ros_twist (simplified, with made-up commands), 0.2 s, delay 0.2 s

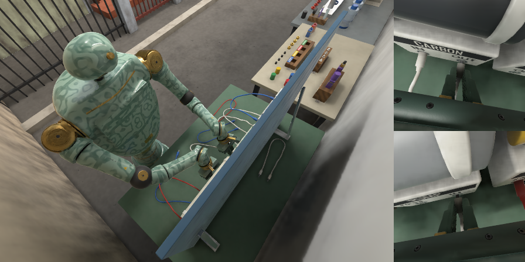R 525 47 856, 48 -5 -88, -12 -99 -1, 13. L 539 221 857, 52 -4 -85, -11 -99 -2, 13. Base. Camera 647 -222 1859, -32 40 -86, 84 54 -6

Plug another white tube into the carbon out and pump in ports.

right_twist: {linear: {x: 0.005, y: -0.002, z: 0.001}, angular: {x: 0.00, y: 0.08, z: 0.00}}
right_gripper: {position: 0.000}
left_twist: {linear: {x: 0.004, y: -0.001, z: 0.000}, angular: {x: 0.01, y: 0.19, z: 0.00}}
left_gripper: {position: 0.000}
cmd_vel: {linear: {x: 0.000, y: 0.000}, angular: {z: 0.00}}
